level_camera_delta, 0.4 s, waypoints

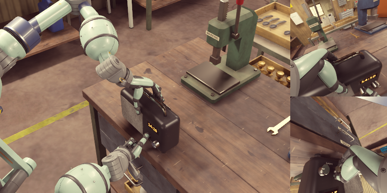R -3 901 831, 62 -13 77, -33 85 41, 10, tips 14 29 124, 15 64 125, 7 45 62, -10 43 56. L 10 814 906, 19 97 -17, -79 4 -61, 84, tips 15 -2 124, 21 -105 125, 4 -97 126, -13 -97 122. Camera 1775, 0 65 76, 100 0 0

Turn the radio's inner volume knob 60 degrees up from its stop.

R501499501527500520490t505532486i506470486m500500500r500499501 L498504500500500501485t501462496i499515504m501515500r501507500
